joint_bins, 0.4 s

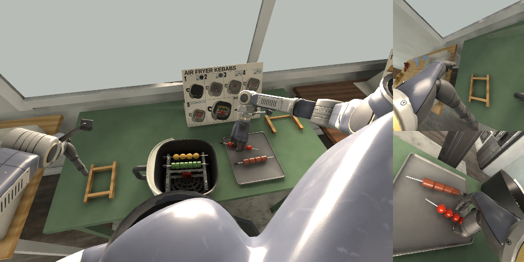R joints 48 49 -91 59 85 -90 -126, 390 -223 828, 0 1 -100, -74 67 0, 36, tips 15 21 124, 24 72 125, 6 72 125, -10 40 66, -21 39 59. L joints 77 100 -109 99 67 -42 52, 503 402 1073, 0 0 -100, -97 -25 0, 96, tips 17 31 114, 23 -122 116, 4 -123 122, -14 -122 116, -34 -117 93. Torso joints 704. Base. Camera 79 195 1573, 53 -29 -80, -48 -88 0

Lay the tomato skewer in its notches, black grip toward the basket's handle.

127 130 124 125 132 131 126 96 128 128 128 128 128 128 128 128 128 128 128 128 128 128 128 128 128 128 128 128 128 128 255 128 128 128 128 128 128 128 128 128 128 128 128 128 128 128 128 128 128 128
